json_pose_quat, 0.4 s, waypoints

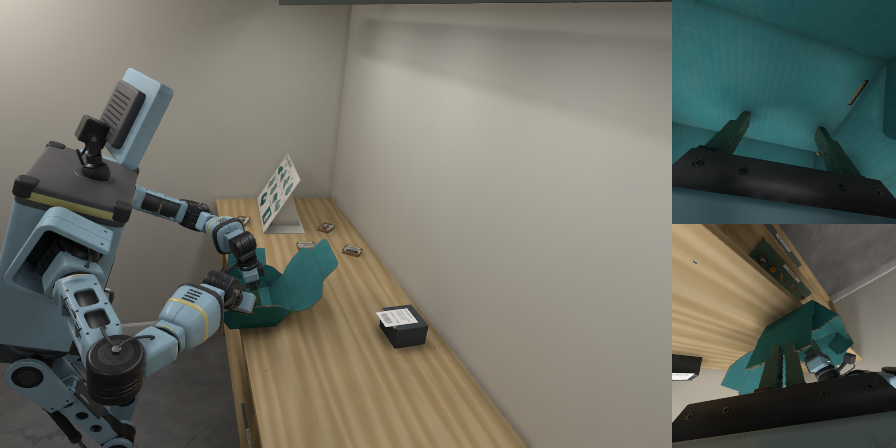R 442 -216 990, 35 55 -76, -85 52 -1, 6. L 526 35 867, 25 -1 -97, 5 100 0, 89. Base. Camera 283 -1270 1754, 33 85 -41, 94 -32 10
{"right": {"position": [0.442, -0.216, 0.990], "rotation": [0.308, -0.458, 0.817, 0.166], "gripper": 0.006}, "left": {"position": [0.526, 0.035, 0.867], "rotation": [0.127, 0.023, 0.992, -0.003], "gripper": 0.089}, "base": [0.000, 0.000, 0.000]}

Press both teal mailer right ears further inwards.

{"right": {"position": [0.478, -0.204, 1.015], "rotation": [0.122, -0.587, 0.792, 0.114], "gripper": 0.075}, "left": {"position": [0.525, 0.036, 0.854], "rotation": [0.122, 0.024, 0.992, -0.002], "gripper": 0.090}}
